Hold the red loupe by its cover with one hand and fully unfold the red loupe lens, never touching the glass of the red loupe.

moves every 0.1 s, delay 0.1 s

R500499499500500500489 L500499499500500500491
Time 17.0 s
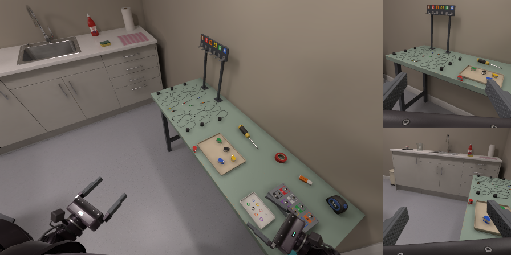C547 R556661301429507570568484571110e621589212 L428651318549507587587502451110e373576252

R502494502497500502500 L505498505499502501500
R505486508491500504478 L513497514498505504482
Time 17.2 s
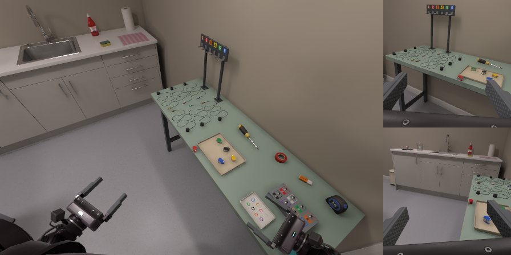C547 R556660301429507570569485571110e621589212 L428651318549508587587502450110e373576252

R508480513487500506500 L522495524496507506500
R510477514486499507467 L529493532494510508483
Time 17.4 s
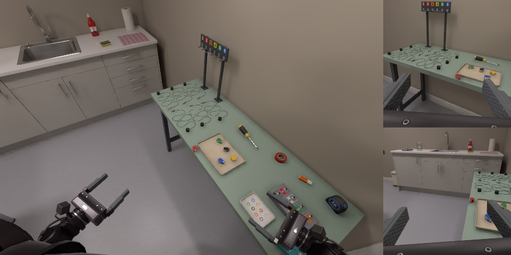C547 R557657304429510569569494572106e622586212 L432651323553511584584504446094e373574255

R510476514485499507500 L532491536493511509500
R509476514485500507481 L532491537493511509491
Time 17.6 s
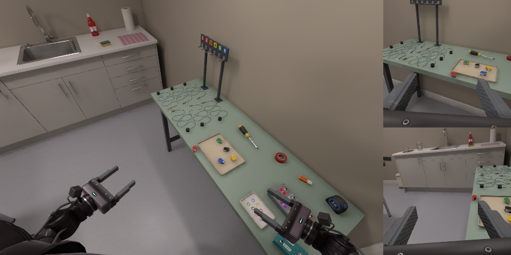C547 R559652307427514567569506573078e624582212 L439649331559519579579507439084e372569260

R509476513485500508500 L532492536494512509500
R509475513485499508489 L532492535494512509491
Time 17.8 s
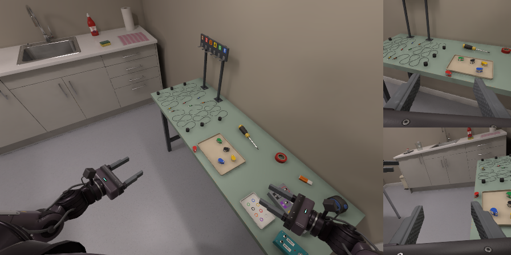C547 R561646311427518566568518571066e625577211 L446647339564526573573509433075e372564265

R509475514485499507500 L532491535493512510500
R509476514485499507489 L532491536493512510492
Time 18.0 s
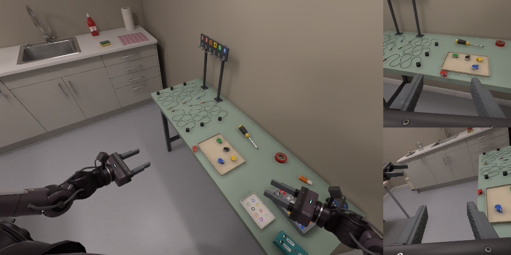C547 R563641314425521563566531569055e626574212 L454646347568534565566510426066e373563267

R509476514485500507500 L530492536493511509500
R510477514485500507500 L529492535493510509500
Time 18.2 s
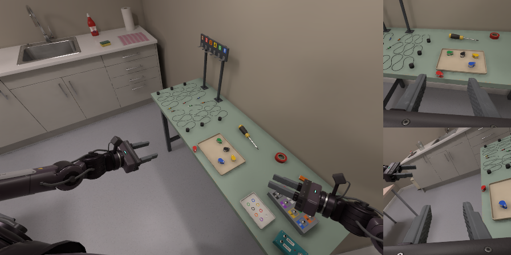C547 R565636317424524560564542564044e627572212 L461644356570542557558511420058e373567267

R509477514486499507488 L529491534493510509491e525549523
R508478514486499507500 L529492532494511508500e532543534
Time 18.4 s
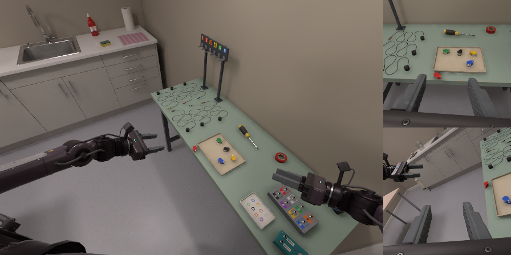C547 R568631321422527557561553559037e627570213 L467642364571550549551511415051e377577269

R508478513486500507500 L530493531494511508500e538530546
R509477513486500507500 L531493533493511509500
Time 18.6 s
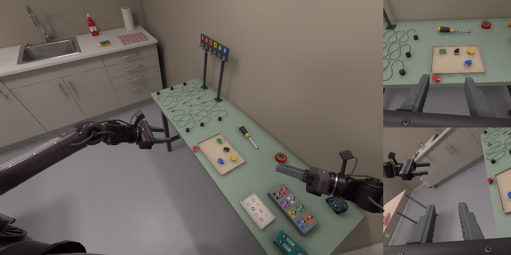C547 R569626324420528553557563553032e628570214 L474641371572556541543510410049e383587276

R509475514485499507500 L531491534493511509500
R509475514485499507500 L531490534494511509500
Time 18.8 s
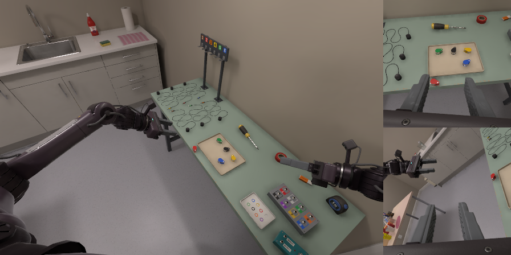C547 R571621327419530550554571545032e628570216 L481640379571562532535507407049e393591288

R508477512486500507500 L529491532494510509500e562484555
R506482509489500505500 L523492524496508507500
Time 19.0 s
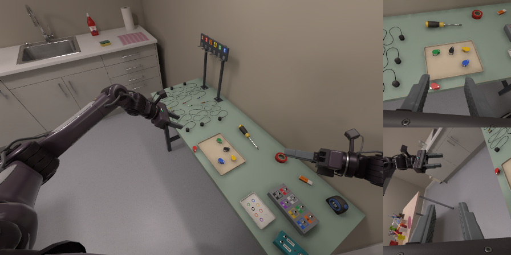C547 R573615330417531546549579536032e627571219 L488638387569568523526505404049e404589300

R504486506492499504500 L518493517497506505500
R503487505493499503500 L514494516497505505500
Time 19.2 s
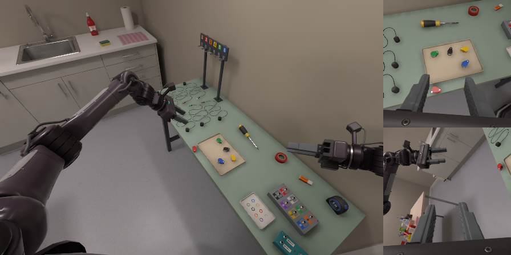C547 R574612332415531543546584530032e627571222 L492637391567572516520503402049e416585309

R502488505494500503500 L512495514498505504500
R502490505496500502500 L508496510
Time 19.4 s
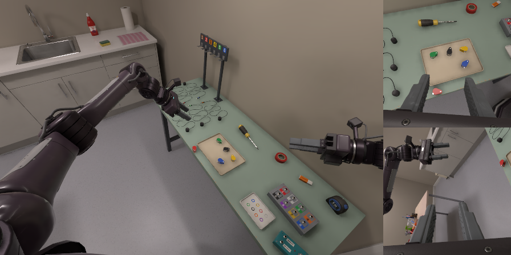C547 R576609334414531541544586526032e627571225 L496636396565575512516501401049e426579315

R502492504497500501500 L508500505498501501500
R501492503498500501500 L507502502
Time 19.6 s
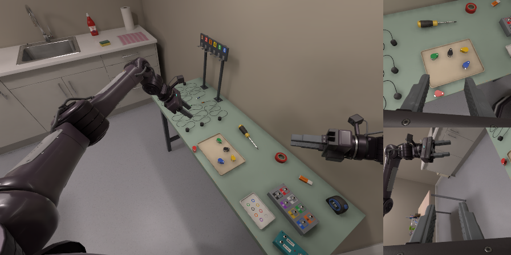C547 R576607335414531540542588523032e626571227 L498635398565576510514500401049e434574319

R501492503498500501500 L504492510502499501500
R502492503498500501500 L502490512503499502500e509484502
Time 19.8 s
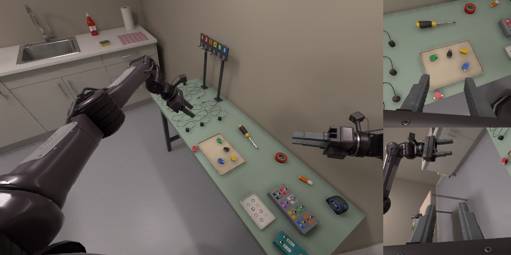C547 R577606336414531540542588521032e626571228 L500636400565576509514499401049e445568320

R500493502498500501500 L502495501500501501500e491492501
L499505490e493500499
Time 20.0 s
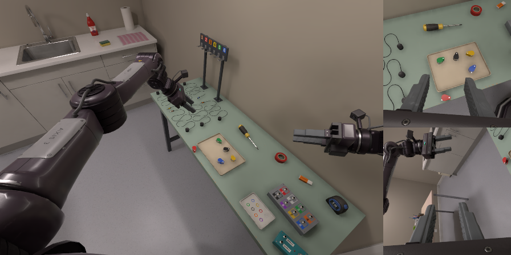C547 R577604337413531539541589520032e625571230 L501633404563577511514502401049e447564321

L496503493e501502500
Le504502499
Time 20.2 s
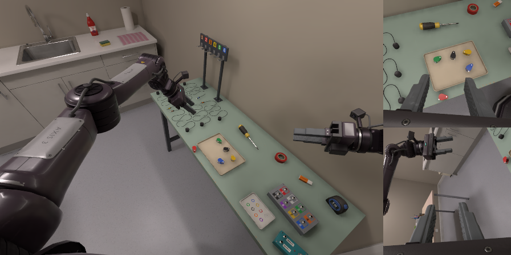C547 R577604337413531539541589519032e626571231 L501634403564577509513501401049e444564321

L499500495
hold
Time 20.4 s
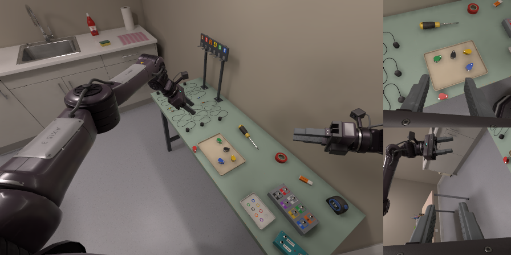C547 R577604337413531539541589519032e626571231 L501634402564577509513501401049e444564321

hold
hold
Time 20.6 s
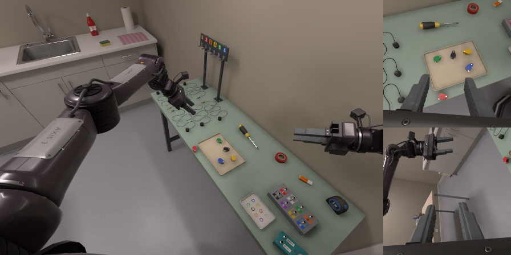C547 R577604337413531539541589519032e626571231 L501634402564577509513501401049e444564321

R498498497
hold
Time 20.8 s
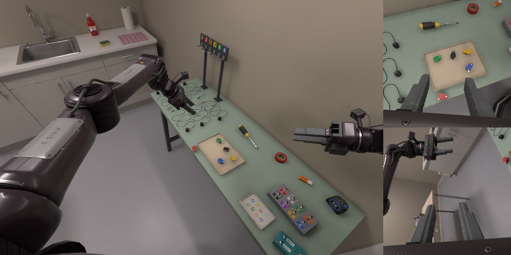C547 R577604337413531539541589519032e626571231 L501634402564577509513501401049e444564321

hold
hold
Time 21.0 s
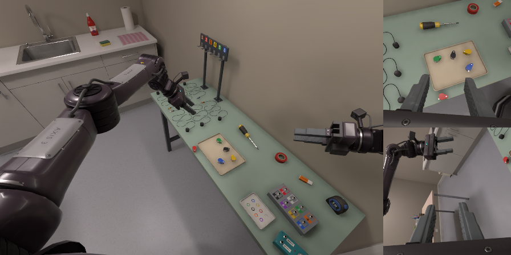C547 R578604337413531539541589519032e626571230 L501634402564577509513501401049e444564321

hold
R499501498 L499501495
R498505498e499506505 L499505495e506506500
R498510499e499511505 L498510496e506511500
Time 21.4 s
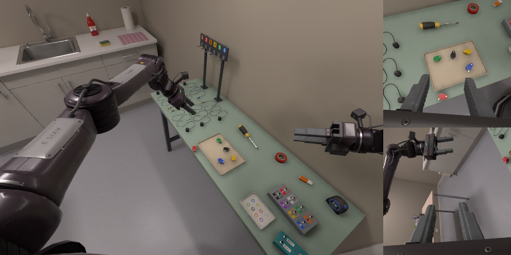C547 R578604337413531539541589519032e626571230 L501635402564577509513501401049e444564321

R498513499e499516506 L498513496e506515500
R499516499e499518505 L499516496e506517500
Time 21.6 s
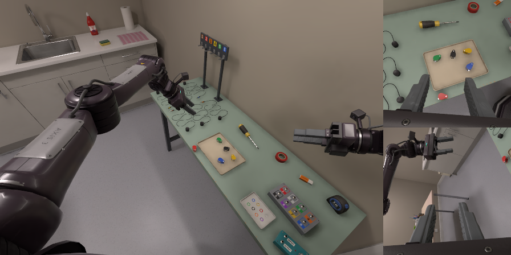C547 R577604337413531539541589519032e626571230 L501635402564577509513501401049e444565321

R499520499e499519505 L499520496e507519500
R498522499e499521506 L499523495e507521500
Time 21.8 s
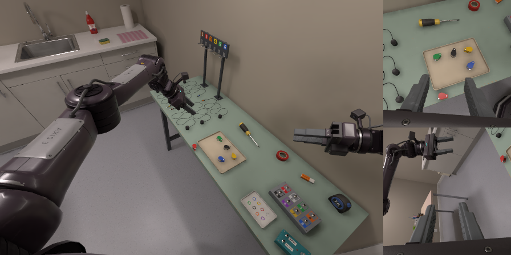C547 R578604337413531539541589519032e626571230 L501635402564577509513501401049e444565321

R498520498e499520505 L498520495e506520500
R498516498e499518505 L498515496e505517500
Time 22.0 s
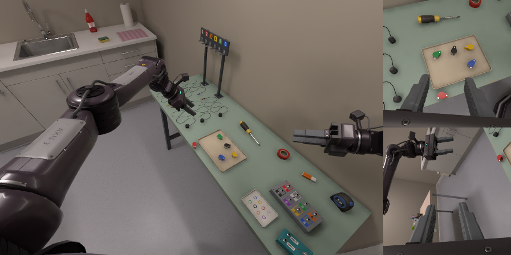C547 R578605337413531539541589519032e626571231 L501636402564577509513501401049e445565321

R498514498e499517505 L498514496e505516500
R498515498e499518505 L498515496e505517500
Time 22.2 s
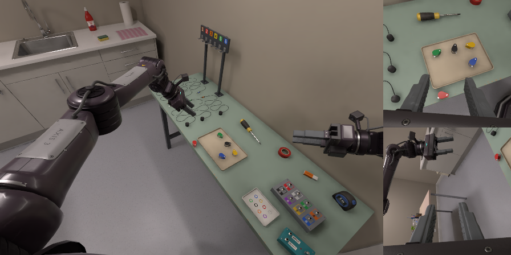C547 R578606337413531539540589519032e626571230 L501636402564577509513501401049e445565321

R499517499e499519505 L499517496e505518500
R499517499e499519505 L499517496e505518500
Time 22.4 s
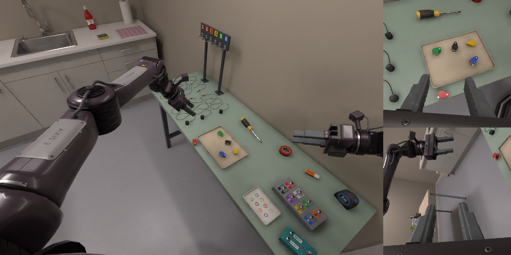C547 R577606337413531539541589519032e626571231 L501636402564577509513501401049e445565321

R498517499e499518505 L498516496e505518500
R498517499e499519505 L498516495e505518500
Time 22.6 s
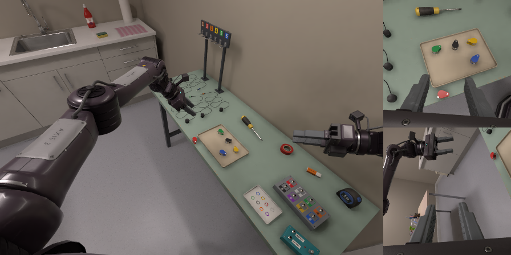C547 R578606337413531539541589519032e626571231 L501637403564577509513501401049e445565321

R498515498e499518505 L499515495e505518500
R498515498e499518505 L499515496e505517500
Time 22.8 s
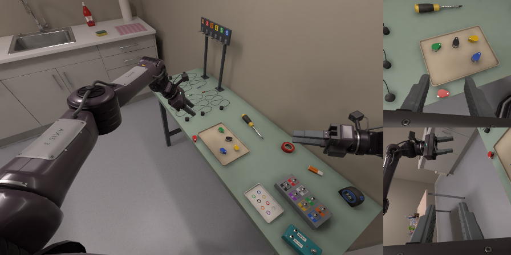C547 R578606337413531539541589519032e626571231 L501637402564577509513501401049e445565321

R499515499e499517505 L498515496e505517500
R499516499e499518505 L499516496e505518500
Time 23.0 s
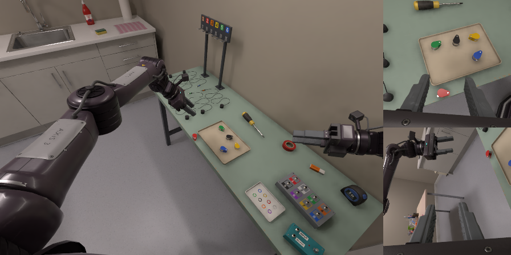C547 R577606337413531539541589519032e626571231 L501636402564577509513501401049e445565321

R499517499e499519505 L499517496e505518500
R498516499e499518505 L499516496e505517500
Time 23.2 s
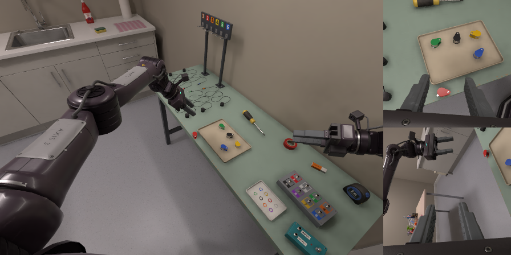C547 R578606337413531539541589519032e626571231 L501636403564577509513501401049e445565321

R498515499e499517505 L498515496e505517500
R498515498e499518504 L498514496e504517500
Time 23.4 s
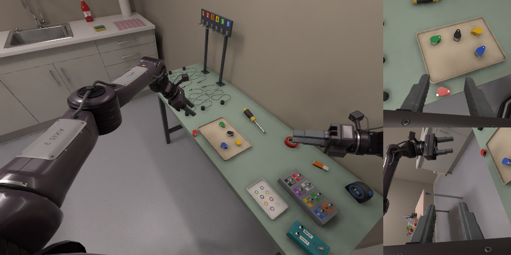C547 R578606337413531539540589519032e626571231 L501637402564577509513501401049e445565321

R499516498e499518504 L499516496e504518500
R499517499e499518505 L499516496e505518500
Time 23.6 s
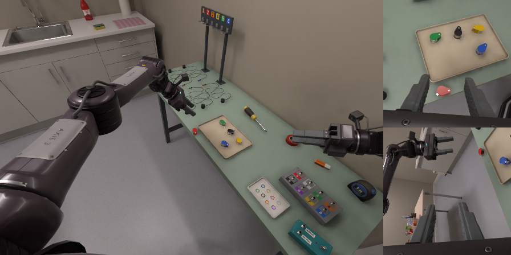C547 R577606337413531539541589519032e626571231 L501636402564577509513501401049e445565321

R499516499e499518505 L499516496e505518500
R498516499e499519504 L499516496e504518500
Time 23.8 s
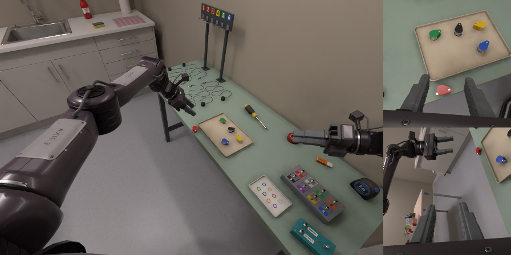C547 R578606337413531539541589519032e626571231 L501636402564577509513501401049e445565321

R498517499e499519504 L498517496e505519500
R498518498e499520505 L498518496e505519500
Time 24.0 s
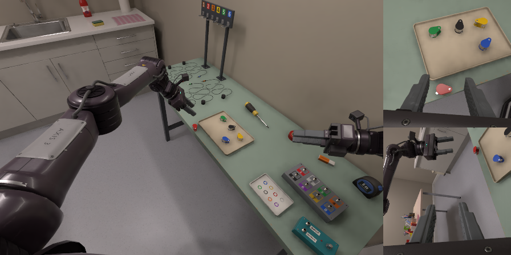C547 R578606337413531539541589519032e626571231 L501636402564577509513501401049e445565321

R499516498e499518504 L499516496e504518500
R499516499e499518504 L499516496e504518500
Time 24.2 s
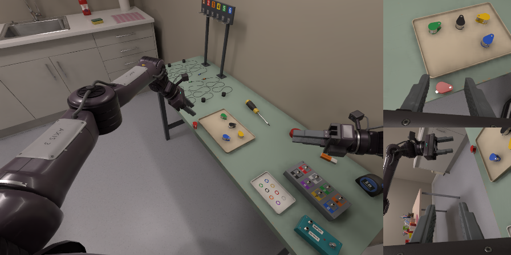C547 R577606337413531539541589519032e626571231 L501636402564577509513501401049e445565321

R499516499e499519505 L499517496e505518500
R498516499e499518505 L499516496e505517500
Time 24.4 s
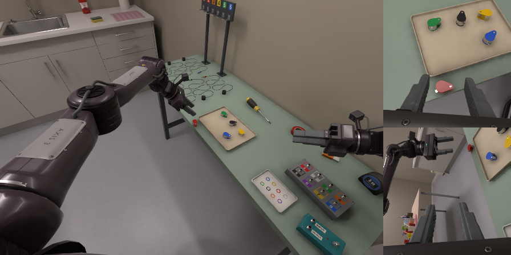C547 R578606337413531539541589519032e626571231 L501636402564577509513501401049e445565321

R498515499e499517504 L499515496e504517500
R499515499e500517504 L498514496e504517500
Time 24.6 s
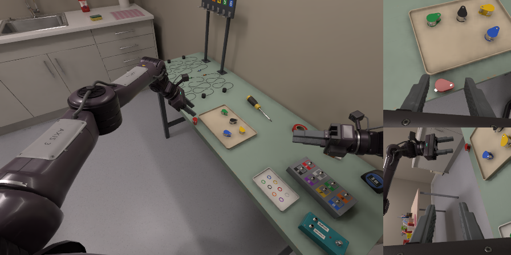C547 R578606337413531539541589519032e626571231 L501637402564577509513501401049e445565321

R499515499e500518504 L498515497e504517500
R499514499e500518504 L499514497e503517500
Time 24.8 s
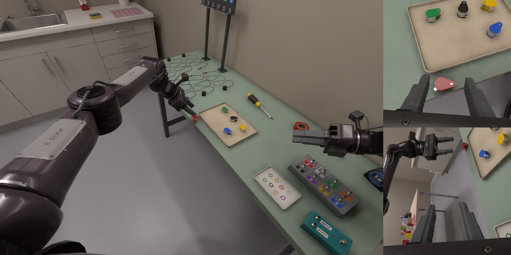C547 R578606337413531539541589519032e626571231 L501636402564577509513501401049e445565321

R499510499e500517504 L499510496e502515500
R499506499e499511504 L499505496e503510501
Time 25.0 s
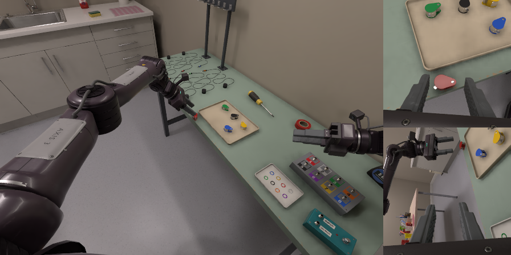C547 R578605337413531539541589519032e626571231 L501636402564577509513501401049e445565321

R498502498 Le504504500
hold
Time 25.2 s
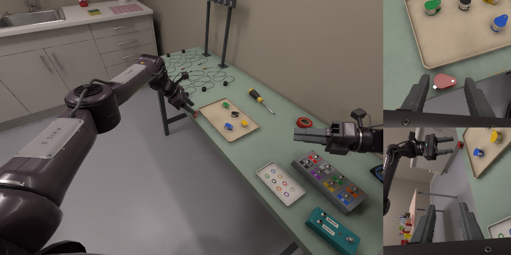C547 R578604337413531539541589519032e626570231 L501634402564577509513501401049e444564321

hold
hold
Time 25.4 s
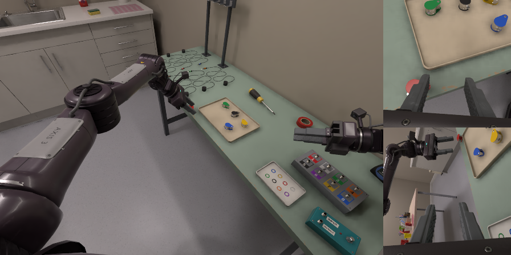C547 R577603337413531539541589519032e626570231 L501634402564577509513501401049e444564321

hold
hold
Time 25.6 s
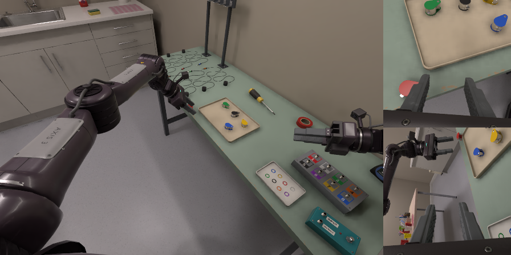C547 R578604337413531539541589519032e626570231 L501634402564577509513501401049e445564322

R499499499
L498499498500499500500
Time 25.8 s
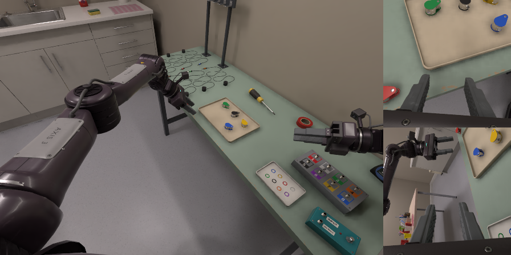C547 R578604337413531539541589519032e626570231 L501634402564577509513501401049e445564321

L496499505500495499500
L493498513501491499500
